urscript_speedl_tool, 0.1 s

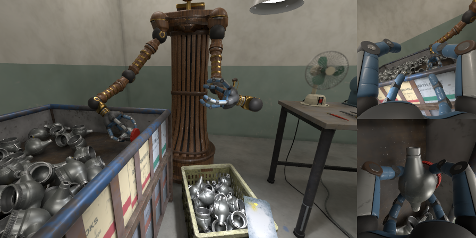R -312 391 963, 74 64 -21, 24 -54 -81, 82, tips 0 -49 178, 53 -1 178, -1 52 178, -48 0 178. L 152 125 916, -97 -25 2, 11 -34 93, 102, tips 0 61 179, 61 0 179, 0 -60 179, -61 0 179. Camera 1070, 0 29 96, 100 0 0

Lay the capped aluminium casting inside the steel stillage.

speedl(in_tool([-0.074, -0.069, 0.084, 0.00, 0.00, 0.00]), a=5) # right
rq_move(167) # right
set_thumb([0.000, 0.000, 0.000]) # right
set_index([0.000, 0.000, 0.000]) # right
set_middle([0.000, 0.000, 0.000]) # right
set_ring([0.000, 0.000, 0.000]) # right
speedl(in_tool([0.000, 0.000, 0.000, 0.00, 0.00, 0.00]), a=5) # left
rq_move(122) # left
set_thumb([0.000, 0.000, 0.000]) # left
set_index([0.000, 0.000, 0.000]) # left
set_middle([0.000, 0.000, 0.000]) # left
set_ring([0.000, 0.000, 0.000]) # left
